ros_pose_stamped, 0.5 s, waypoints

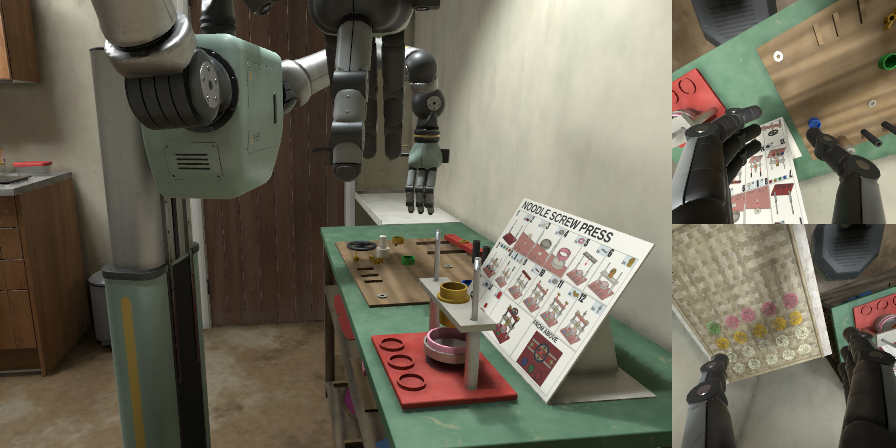R 376 -546 440, 0 0 -100, 0 100 0, 126, tips 0 -75 145, 23 74 147, 0 74 147, -23 74 147. L 445 253 249, -1 0 -100, 23 97 -1, 52, tips 0 35 145, 23 -34 146, 0 -34 147, -23 -34 147. Base. Camera 418 -942 469, -15 96 -22, 99 15 -1
right_pose: {position: {x: 0.3758, y: -0.5456, z: 0.4402}, orientation: {x: 0.000, y: -1.000, z: -0.001, w: 0.001}}
right_gripper: {position: 0.1261}
right_thumb: {thumb_x: 0.0000, thumb_y: -0.0753, thumb_z: 0.1451}
right_index: {index_x: 0.0230, index_y: 0.0736, index_z: 0.1467}
right_middle: {middle_x: 0.0000, middle_y: 0.0736, middle_z: 0.1467}
right_ring: {ring_x: -0.0230, ring_y: 0.0736, ring_z: 0.1467}
left_pose: {position: {x: 0.4447, y: 0.2532, z: 0.2486}, orientation: {x: -0.118, y: -0.993, z: 0.002, w: 0.003}}
left_gripper: {position: 0.0520}
left_thumb: {thumb_x: 0.0000, thumb_y: 0.0353, thumb_z: 0.1447}
left_index: {index_x: 0.0230, index_y: -0.0339, index_z: 0.1465}
left_middle: {middle_x: 0.0000, middle_y: -0.0344, middle_z: 0.1467}
left_ring: {ring_x: -0.0230, ring_y: -0.0340, ring_z: 0.1468}
base: {forward: 0.0000, left: 0.0000, turn_left: 0.000}

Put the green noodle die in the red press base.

right_pose: {position: {x: 0.3756, y: -0.5449, z: 0.4405}, orientation: {x: 0.000, y: -1.000, z: 0.000, w: 0.001}}
left_pose: {position: {x: 0.4226, y: 0.4229, z: 0.1554}, orientation: {x: 0.050, y: -0.999, z: 0.000, w: 0.003}}
left_gripper: {position: 0.0521}
left_thumb: {thumb_x: 0.0000, thumb_y: 0.0355, thumb_z: 0.1447}
left_index: {index_x: 0.0230, index_y: -0.0334, index_z: 0.1465}
left_middle: {middle_x: 0.0000, middle_y: -0.0345, middle_z: 0.1466}
left_ring: {ring_x: -0.0230, ring_y: -0.0335, ring_z: 0.1468}
base: {forward: -0.0001, left: 0.0002, turn_left: 0.001}
